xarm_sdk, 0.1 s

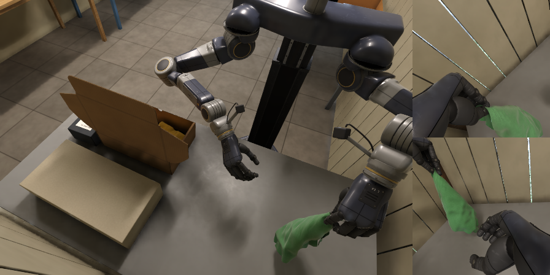R 455 1 979, -8 83 -55, 99 12 5, 35, tips 15 22 124, 21 72 125, 4 72 125, -12 73 122, -27 75 109. L 596 197 1117, 10 -1 -99, -97 20 -10, 0, tips 15 -42 125, 22 -50 126, 3 -46 125, -12 -47 122, -28 -49 109. Base. Camera 858 -24 1642, -55 -21 -81, -40 92 4
right.set_servo_cartesian([454.5, 1.4, 978.6, 174.7, -56.3, 101.5])
right.set_gripper_position(314)
right.move_thumb(14.6, 21.8, 124.1)
right.move_index(20.7, 72.4, 125.0)
right.move_middle(4.2, 72.2, 124.9)
right.move_ring(-12.3, 72.9, 121.8)
right.move_little(-27.4, 75.1, 108.9)
left.set_servo_cartesian([596.3, 197.0, 1116.6, -174.1, 0.5, -101.4])
left.set_gripper_position(0)
left.move_thumb(14.8, -42.0, 124.6)
left.move_index(21.9, -50.1, 125.6)
left.move_middle(2.8, -46.3, 124.6)
left.move_ring(-12.1, -46.7, 121.8)
left.move_little(-27.8, -49.2, 109.4)
base.move(0.0, 0.0, 0.0)

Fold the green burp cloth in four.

right.set_servo_cartesian([455.5, -7.7, 980.9, 174.6, -51.7, 107.1])
right.set_gripper_position(321)
right.move_thumb(14.6, 20.8, 124.1)
right.move_index(20.7, 72.5, 125.0)
right.move_middle(4.1, 72.2, 124.9)
right.move_ring(-12.3, 72.8, 121.8)
right.move_little(-27.4, 75.0, 108.9)
left.set_servo_cartesian([599.2, 198.3, 1115.8, -174.6, 0.6, -107.9])
left.move_thumb(20.0, -78.7, 104.2)
left.move_index(18.2, -27.8, 114.8)
left.move_middle(4.6, -37.2, 120.1)
left.move_ring(-12.1, -47.5, 121.8)
left.move_little(-27.8, -49.9, 109.4)
base.move(-0.2, 0.0, 0.0)
